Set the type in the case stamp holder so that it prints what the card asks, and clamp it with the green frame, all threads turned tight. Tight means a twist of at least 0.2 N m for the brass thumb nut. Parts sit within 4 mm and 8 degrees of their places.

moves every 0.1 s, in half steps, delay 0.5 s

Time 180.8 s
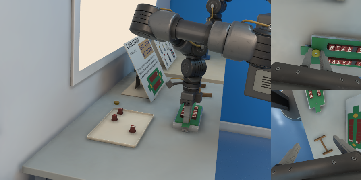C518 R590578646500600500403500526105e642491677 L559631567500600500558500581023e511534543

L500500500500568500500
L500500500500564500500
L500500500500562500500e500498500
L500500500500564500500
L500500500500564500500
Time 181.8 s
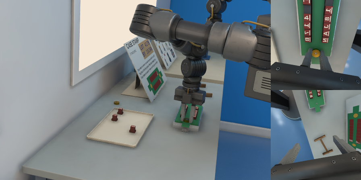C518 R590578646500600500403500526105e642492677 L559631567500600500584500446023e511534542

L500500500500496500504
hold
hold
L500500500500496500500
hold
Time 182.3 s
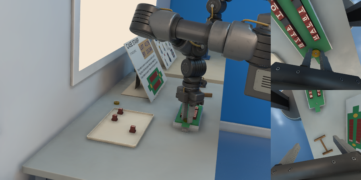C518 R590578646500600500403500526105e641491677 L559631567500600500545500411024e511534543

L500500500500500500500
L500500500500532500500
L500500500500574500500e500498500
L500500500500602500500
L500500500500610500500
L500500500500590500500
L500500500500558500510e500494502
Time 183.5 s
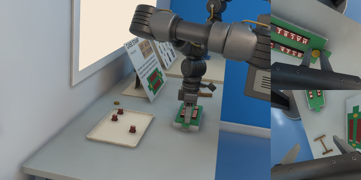C518 R590578646500600500403500526105e641491677 L559631567500600500481500402025e511534542

L500460500500500500526
L500448500
L500454500
L500472500
L500488498
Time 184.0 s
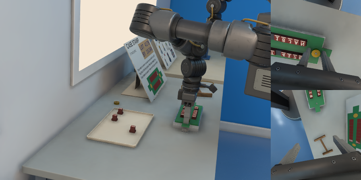C518 R590578646500600500403500526105e641491677 L559630567500600500473500404034e511533543

hold
hold
hold
B500500497
B500500484
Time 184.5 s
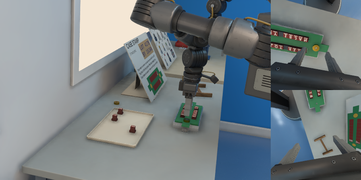C518 R590578646499600500403500526105e641491677 L559621567500600500473500404060e511524541

B500500466
R504500504 L502500504 B500500452
B500500448
L504498504500502500500 B500500454
B500500469
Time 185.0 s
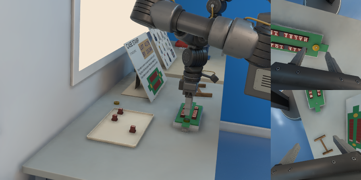C518 R592578646500600500404500528105e643491677 L559621568500600500472500404060e511524543

hold
R491498495 L495502494
R494500497
L498500498500498500500
hold
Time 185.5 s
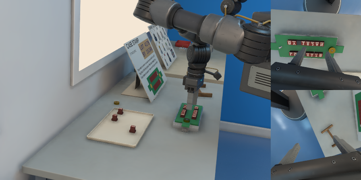C518 R611578655499600500410499543105e666491676 L566620583500600500456500410060e514524565

hold
hold
hold
hold
hold
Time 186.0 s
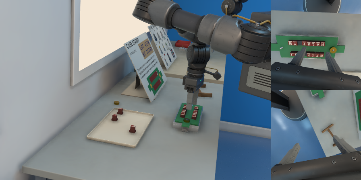C518 R610578655500600500410500543105e666491676 L565621582500600500456500410060e514524565

hold
L489498505500482500478
L471498511500458500500
L446498522500424500500
L429496530500398500500
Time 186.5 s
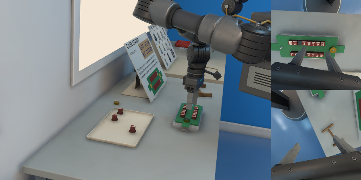C518 R610578654500600500410500543105e666491676 L565621582500600500456500410060e514524565

L419496535500384500500e471494451
L417496535500382500500
L417498535500380500500
L419498535500380502500
L420500537500380502500
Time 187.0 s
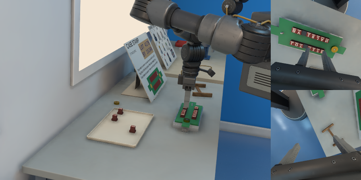C518 R610578654499600500410500543105e666491676 L556620586500600500501500400038e509524559

L420500537500382502500
L420502539500382500500e493510491
L422502537500382500500e502496504
L420502539498380500500e505494510
L420502541496380500500e508508519
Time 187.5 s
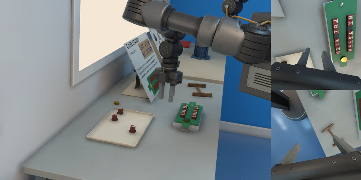C518 R610578654499600500410499543105e666491676 L535619595500600500587500451038e504526550

L420504543496380498500e509522523
L422508543496380498500e513520531
L422510543498380498500e518518536
L423508547498380498500
L425508548500380498500
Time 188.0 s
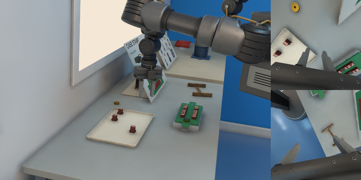C518 R610578654499600500410500543105e666491676 L515620605501600498587500550038e504527551

L431514548500386500500
L446528540500408502500e538538556
L465542530500438502500e539540548
L482546516500468502500
L493540507
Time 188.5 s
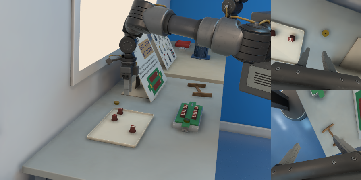C518 R610578654499600500410500543105e666491676 L496622616506600500501500600038e509534561

L498524500
hold
hold
hold
L500510502500514500500
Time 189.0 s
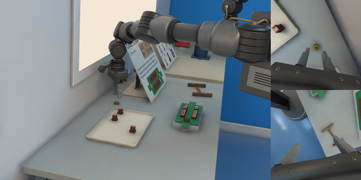C518 R610578655500600500410500543105e666491676 L488631623505600502453501588038e517544571

L500522502500526500495
L500528500500522500500
L500522500500508500492
L500514500
L500506500500500500489
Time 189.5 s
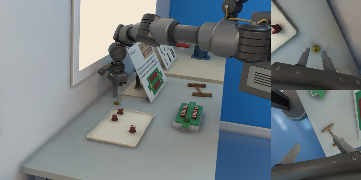C518 R610578654500600500410500543105e666491676 L488633623505600502456500590038e518545572

hold
hold
hold
L500494500
L500468500
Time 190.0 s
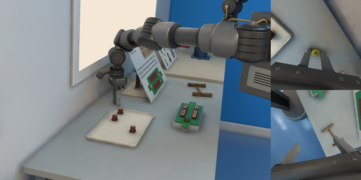C518 R610578654500600500410500543105e666491676 L488637623505600502465500594024e520548574

L504440500500498500500
L523432491500486500500
L548442483500472500500
L580458477500452498500
L606470474500436498500e452486433
L624482478500426500500e469488453
L635488483500420500500e488474479
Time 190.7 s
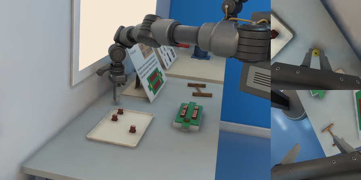C518 R610578655500600500410500543105e666491676 L488630623505600502464500593024e516541570

L644494490500416498500e509462511
L650500492500414496500e524468534
L651502498500416496500e536474550
L649504500498416498500e550490569
L647508502498436498500e559504576
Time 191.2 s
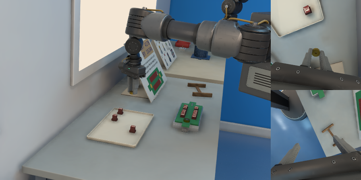C518 R610578654500600500410500543105e666491676 L511621617502600504424499565024e506536556

L650510506e567512579
L627512506e562514568
L593512504500498500500e550512551
L552512500
L522506498
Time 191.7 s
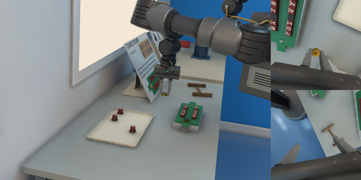C518 R610578654500600500410500543105e666491676 L547621617499600506400499499024e516531569

hold
hold
hold
hold
L500502498
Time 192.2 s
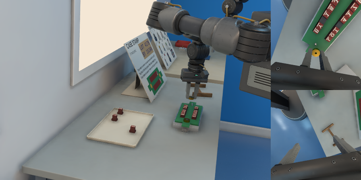C518 R610578655499600500410500543105e666491676 L571624618499600505400499491024e527533581

L499504494
L499508490
L501508490
L501508490
L501506490
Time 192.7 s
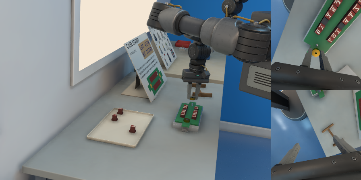C518 R610578655499600500410500543105e666491676 L571624618499600505400499491024e527533581

L501508490
L501510494
L500512498
L500512500
L500510500
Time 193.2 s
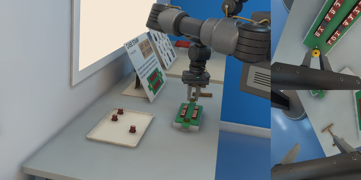C518 R610578655500600500410500543105e666491676 L571626615499600506400499491024e526535580

L500506500
hold
hold
L500502500494500499510
L500502500490500499509
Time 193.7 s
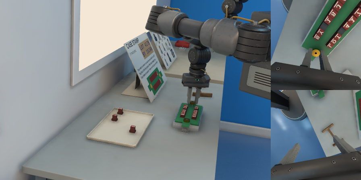C518 R610578654499600500410500543105e666491676 L572629614499600505400499491024e526537580

L500500500492500499500
L500498500
hold
hold
L500500500500500500487
L500500500
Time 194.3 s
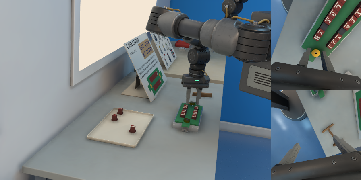C518 R610578655500600500410500543105e666491676 L572629614500600501400500491033e527537581

hold
hold
hold
hold
L500500500500550500500
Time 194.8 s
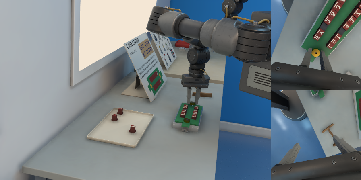C518 R610578654500600500410500543105e666491676 L572629614500600501400500491024e527537581

L500502500500598500500e509480505
L500502500500624500500
L500502500500626500500
L500502500500630500500
L498502500500628500500e513476507
L498502500500626500500
L498502500502626500500
